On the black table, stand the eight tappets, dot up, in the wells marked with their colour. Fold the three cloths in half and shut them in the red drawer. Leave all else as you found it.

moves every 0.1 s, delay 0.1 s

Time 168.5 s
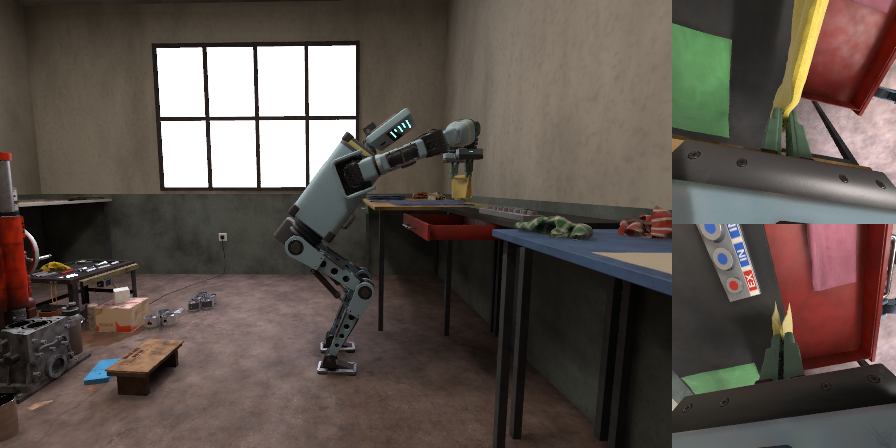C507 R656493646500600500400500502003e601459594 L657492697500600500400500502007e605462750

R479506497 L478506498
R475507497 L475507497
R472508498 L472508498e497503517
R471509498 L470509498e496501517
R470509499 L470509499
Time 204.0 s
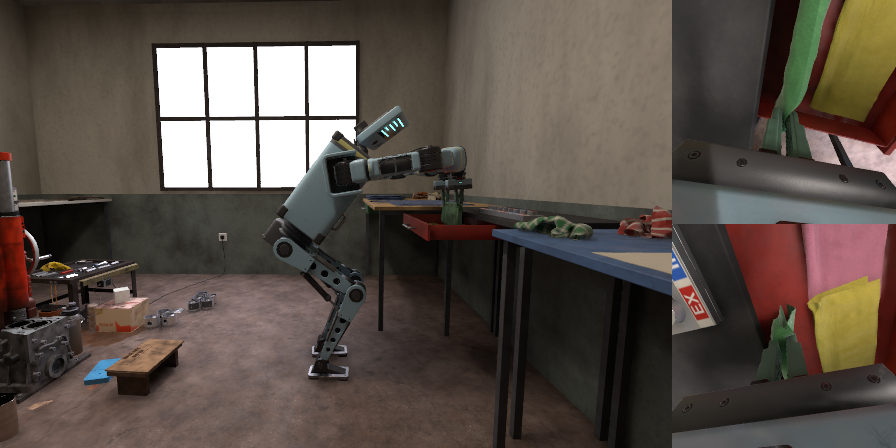C507 R646528644508600500400508502008e595476584 L647528696509600500400509502007e593479753

R489511500500500495500 L489511501500500495500
R489511500500500495500 L488511500499500495500
R488512500500500494500 L488512500499500495500
R488511500500500494500 L489511501500500494500
R488511500499500495500 L488511501500500494500
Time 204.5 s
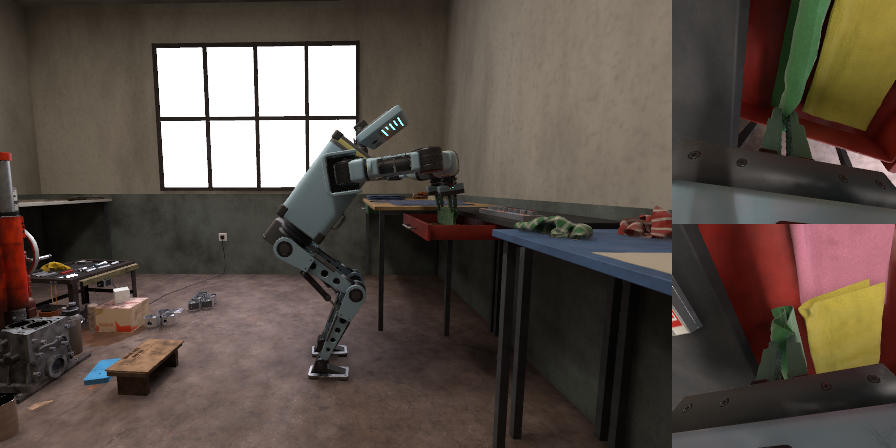C507 R640534645519598500402519502008e593477577 L641534696519598499402519502007e590481761

R489512500499500495500 L488511500500500495500
R489511500500500494500 L489511501500500495500
R490510500500500494500 L489510500500500494500
R490510500500500494500 L489509500500500494500
R490510500499500494500 L489510500500500494500
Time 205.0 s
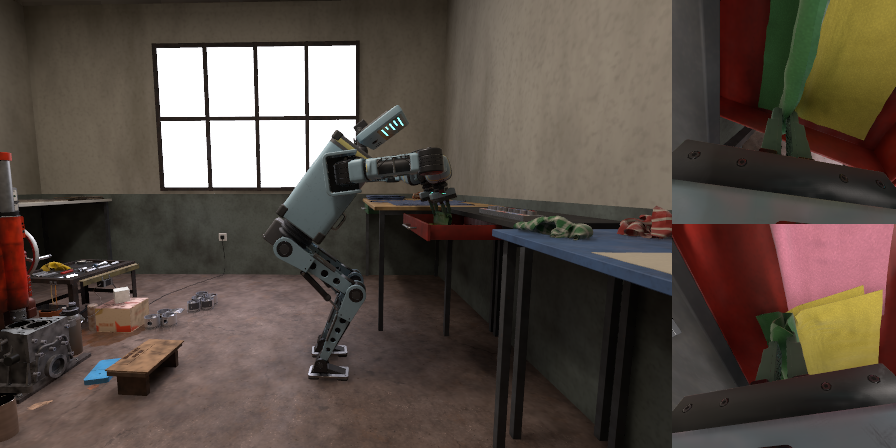C507 R634540645529596500404529502008e592479573 L635540696530596499405530502007e587484766

R490509500499500494500e499499497 L490510500500500494500
R490509500500500494500e499499497 L490510501500500494500e496502507
R490509500500500494500 L490509501500500494500
R490509500500500494500 L490508500500500494500
R490509500500500494500 L490509500500500494500
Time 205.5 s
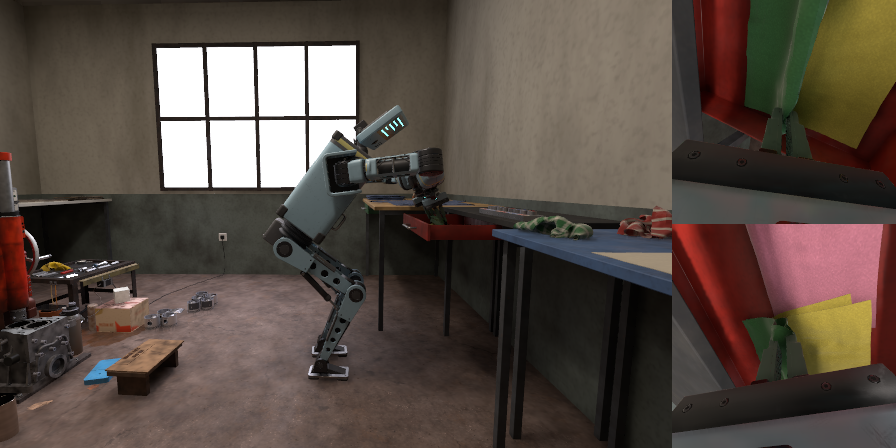C507 R628545645540592499408540502008e591479571 L629545696540591499409540502007e585486770

R491508500499500494500 L491509501500500494500
R493507500499500495500 L492507501500500495500
R495505500500500497500 L494505500
R497503500500500498500 L497503500500500499500
L499501500500500499500
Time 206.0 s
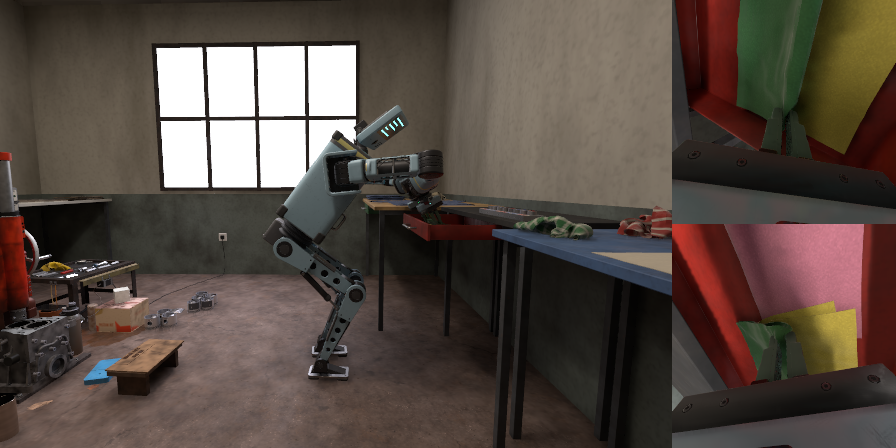C507 R624549645548588499412548502008e592481570 L625548696548588499412548502007e584489772

hold
hold
hold
R498500500500500501507 L498500500500500501508
R496500500500500503520 L497500500500500503521
R495500500500500506500 L495500501500500506500
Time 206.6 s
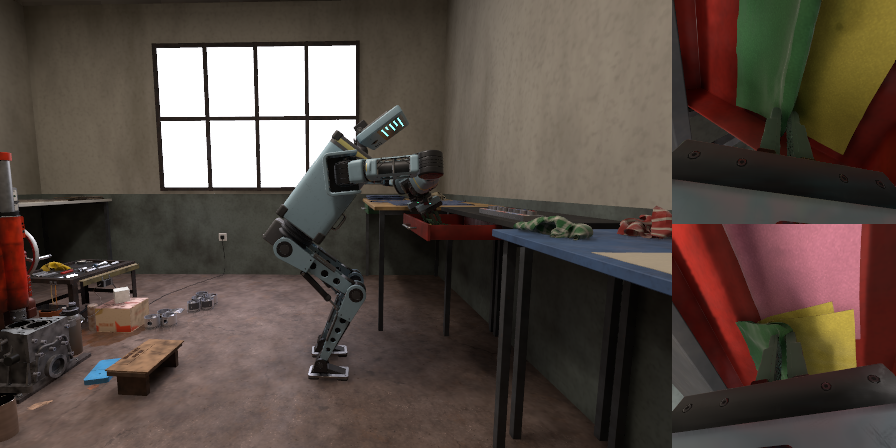C507 R624549645548588499412548502015e592482571 L625549696548588499412548502015e584490772

R494500500500500507506 L494499500501500507506
R493499500500500508500 L493498500501500508500
R492497500501500509500 L492497500500500508500
R492495501501500508500 L492495500500500508500
R492494501500500507500 L492494500500500508500
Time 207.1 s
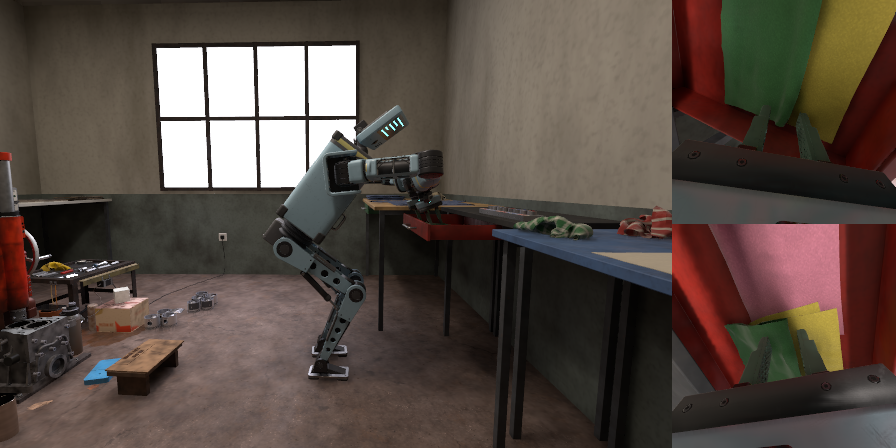C507 R620548645536593499407536502034e591481570 L621548697536593499407536502034e584488772

R492493500500500507500 L493493500500500507500
R493492500500500507500 L494492500500500506500
R496489500500500506500 L496489500500500506500
R498485500500500505500 L497485500500500505500e501490497
R498481500500500505500 L497481500500500505500e500487499
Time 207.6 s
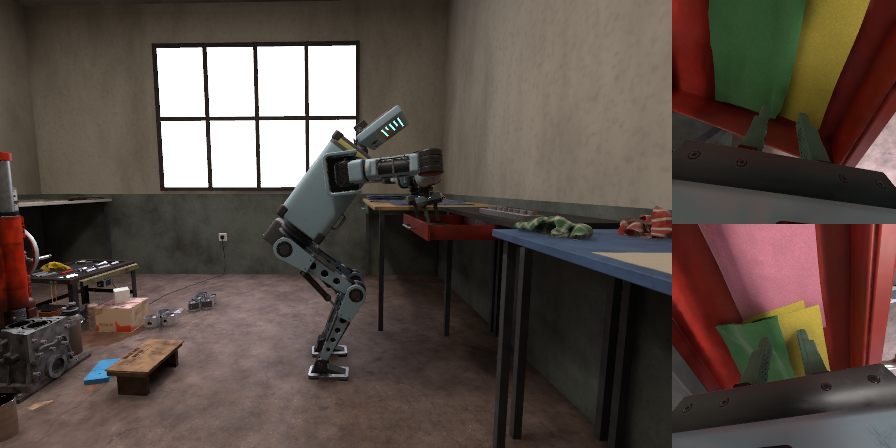C507 R617544645524597500403524502034e591479570 L618543697524597499403524502034e584486771

R497477500501500506500 L497478500500500506500e501486496
R497477501501500507500 L498477500500500507500
R497479500500500506500e499488503 L498478500500500506500
R498482500500500505500 L498482500500500505500
R498485500500500504500 L498486500500500504500
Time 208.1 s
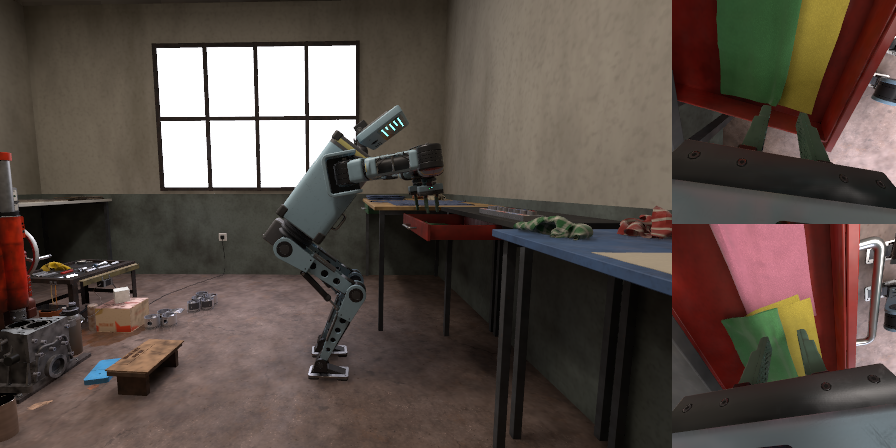C507 R615533645513599500401513502034e590474570 L616532697513599500401513502034e584479770

R499491500500500503500 L499491500
R500495500 L500495500500500501500
L500498500500500501500
hold
L500500500
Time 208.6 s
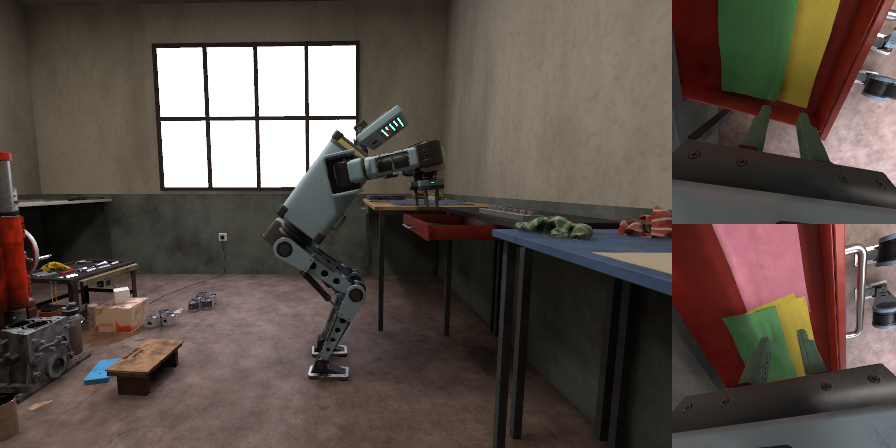C507 R615528645509600500400509502034e590472570 L616527697509600499400509502034e585477769

hold
R499500500
R497500500
R494501500500500500495
R489502499
R483503499500500500490
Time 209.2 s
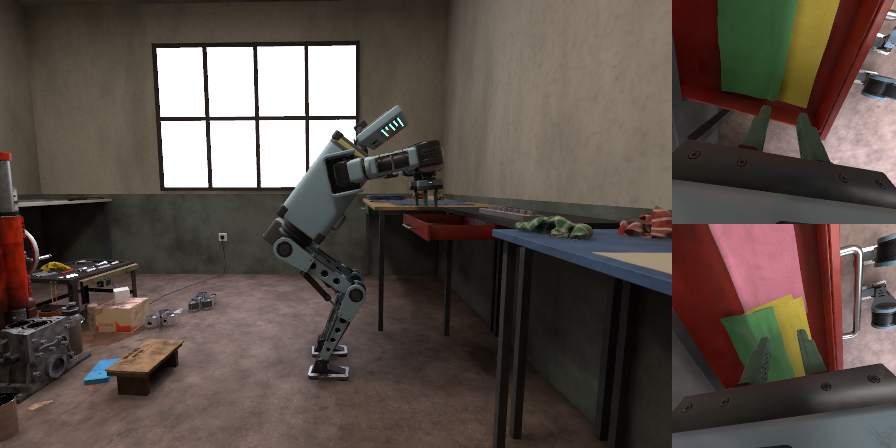C507 R612528645509600500400509502029e590472570 L616527697509600500400509502034e585477769

R477503499500500499500
R471504499500500499492
R465505498500500499500
R460505498500500498493e497495496
R458506498e498494500
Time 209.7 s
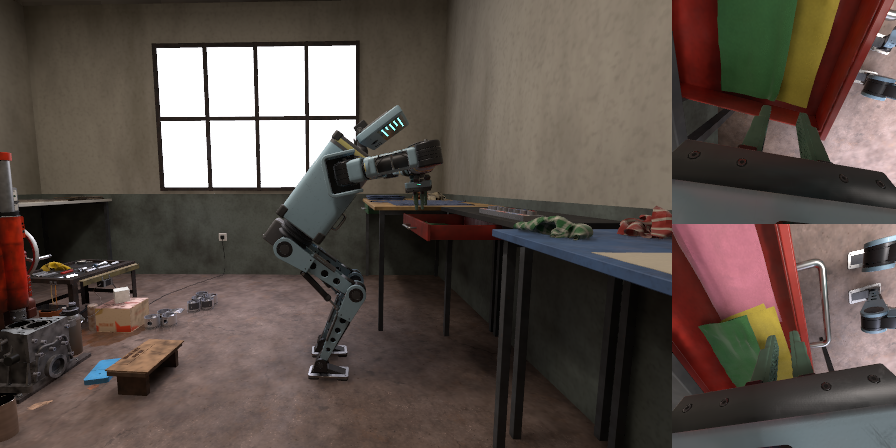C507 R598530644511599500401511502009e589472567 L616527697509600499400509502034e585477769

R457506498500500499492e500497502
R462508498500500499500e501499505
R468511499500500499500e503501507
R477515499500500499500e504504508
R486518499500500498500
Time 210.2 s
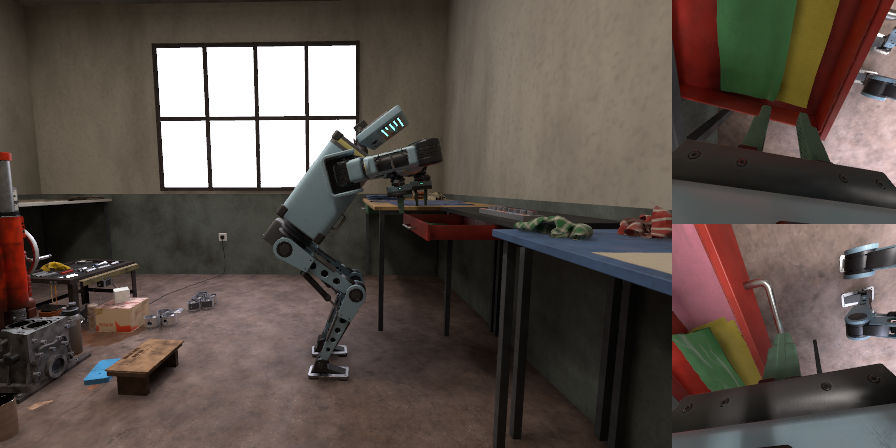C507 R577535643514599500401514502000e589470568 L616528697509600500400509502034e585478769

R493522500500500498500
R498524500499500498500
R501525500499500497500
R502524500500500497500
R502521500
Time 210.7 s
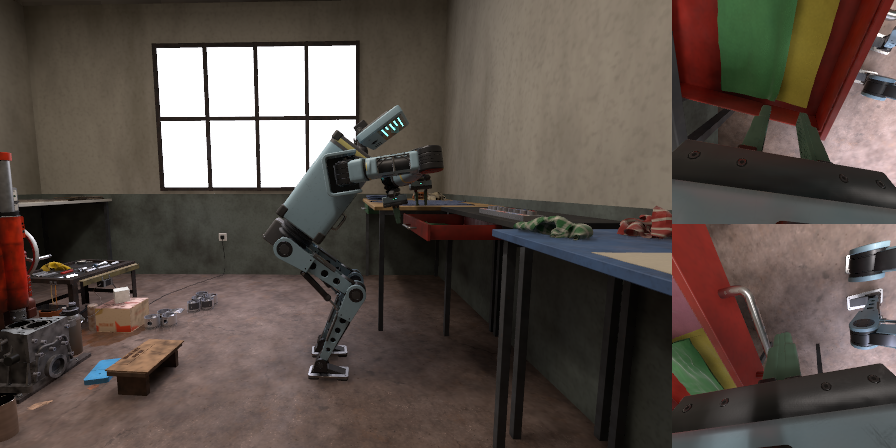C507 R575547643518598499402519502000e592477572 L616527697509600500400509502034e585477769

R502518499500500498500
R502513499
R501508500
hold
R500501500
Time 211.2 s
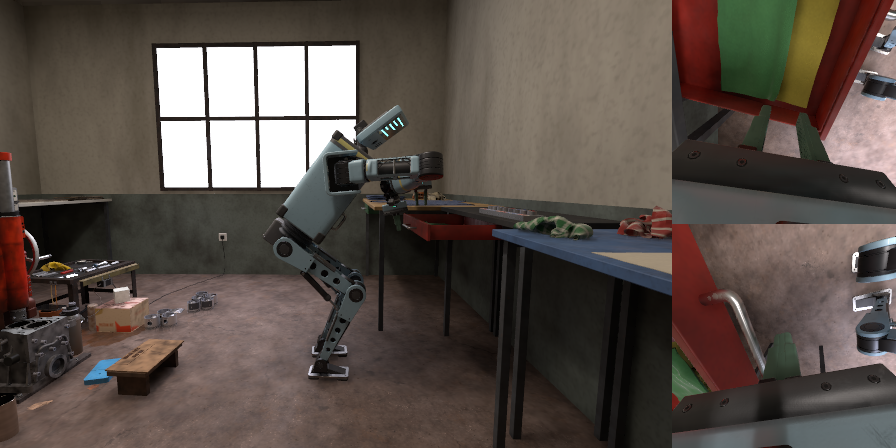C507 R575555643521598500402521502000e593483573 L616527697509600500400509502034e585477769

hold
hold
R502500500
R504500500500500499500
R507500500e499497500
R510500500500500499500e499495498
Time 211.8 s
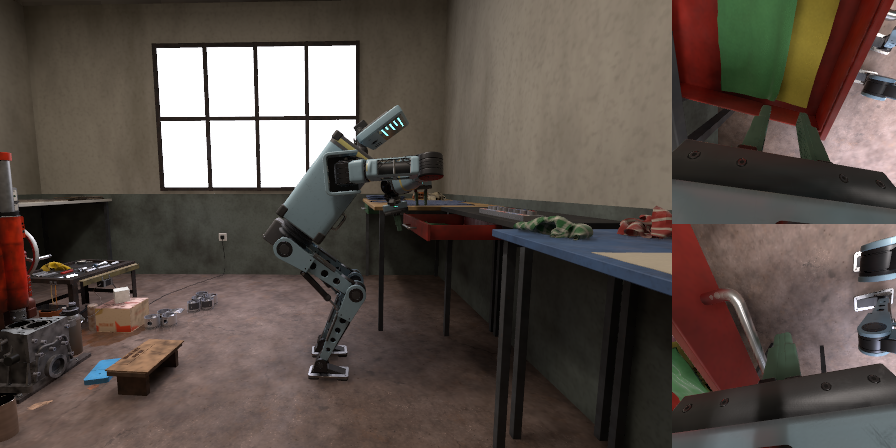C507 R576555643521598500402521502000e593483573 L616527697509600500400509502034e584477769

R511500499500500498500
R511500499
R512500500500500498500
R514500500
R521500500500501497500
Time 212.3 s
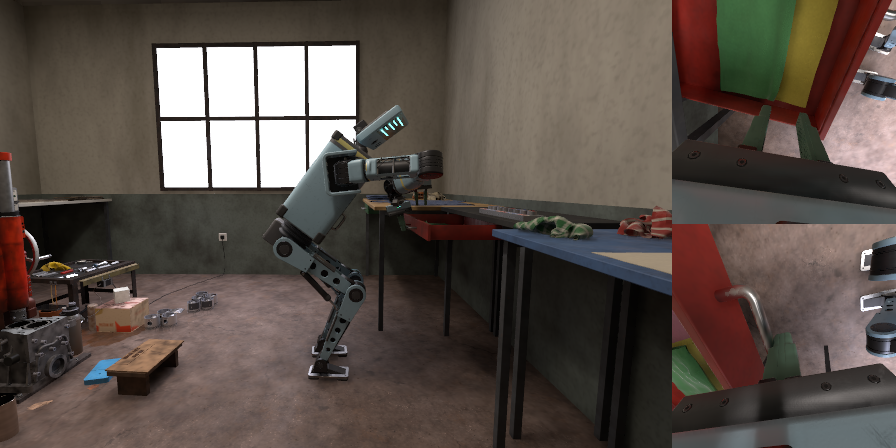C507 R581555642523597500403523501000e592482572 L616527697509600500400509502034e584477769

R524500499500501496500
R527500499500501495500
R529500499500501495500
R531500499500501495500
R531500499500501495500e499496498
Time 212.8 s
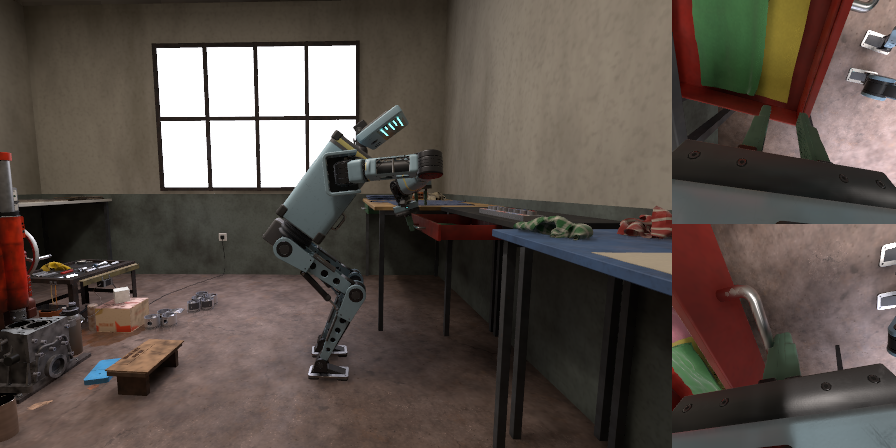C507 R592555642529596499404529501000e591482570 L616527697509600500400509502034e584477769

R531500499500500495500
R531500499500500495500
R531500499500501495500
R531500499500501494500
R531500498500501494500
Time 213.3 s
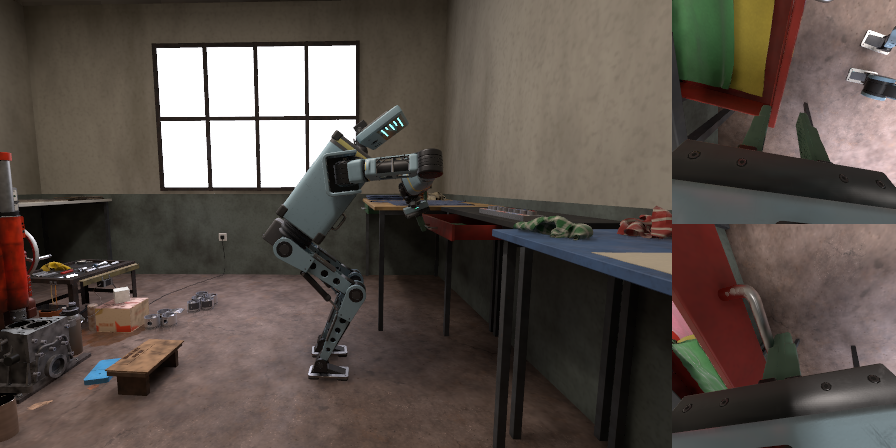C507 R606555642536593500407536501000e591481569 L616527697509600500400509502034e585477769

R531500498500501495500
R531500498500501495500e500498501
R531500498500501495500
R531500498500501495500
R530500498500501495500
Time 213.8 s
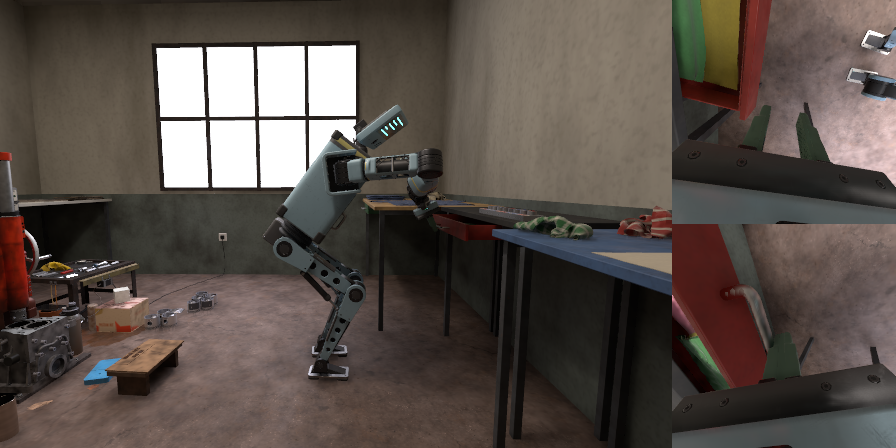C507 R620555642543590500410543501000e591481569 L616527697509600500400509502034e584477769

R530500498499501495500
R531500498499501495500
R531500498500501495500
R530500498500500495500
R527500498500500495500e502501505
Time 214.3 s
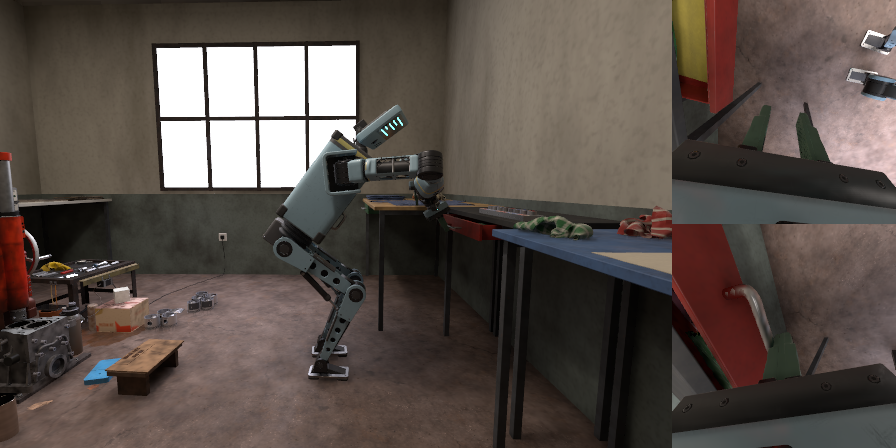C507 R635555642551586499414551501000e592483570 L616527697509600500400509502034e584477769

R524500498500501495500e502499505
R520500498
R518500498500501498500
R517500498500501498500
R516500498500501497500
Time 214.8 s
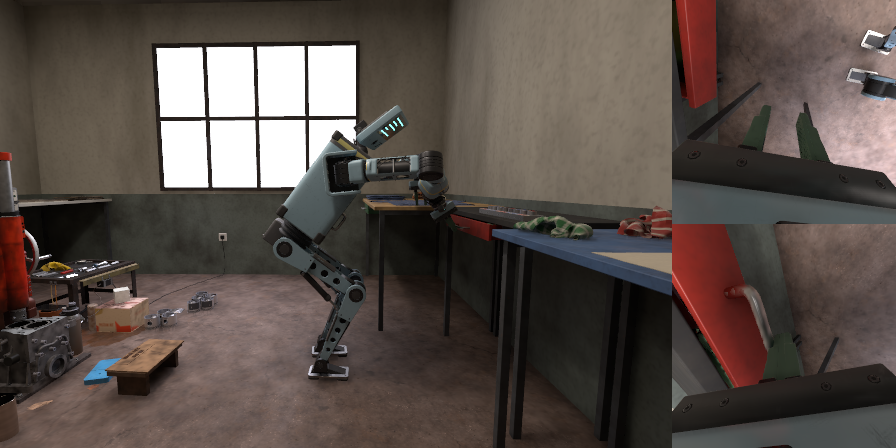C507 R643555642554584499416554501000e592483572 L616527697509600500400509502034e585477769

R516500498
R516500498500501498500
R514500498500501498500
R511500498
hold
